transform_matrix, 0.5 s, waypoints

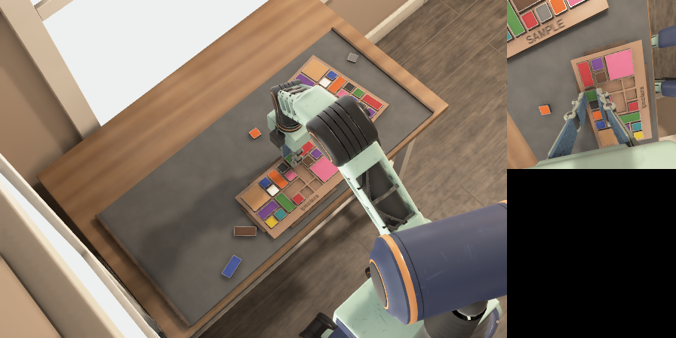R 467 -54 52, 0 0 -100, -100 1 0, 23. Base. Camera -90 438 1547, 36 -24 -90, -66 -75 -7
matrix: -0.006 -1.000 0.002 0.467 -1.000 0.006 -0.001 -0.054 0.001 -0.002 -1.000 0.052; gripper: 0.023
base: 0.000 0.000 0.000

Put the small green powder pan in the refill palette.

matrix: -0.006 -1.000 0.003 0.468 -1.000 0.006 -0.001 -0.055 0.001 -0.003 -1.000 0.042; gripper: 0.018
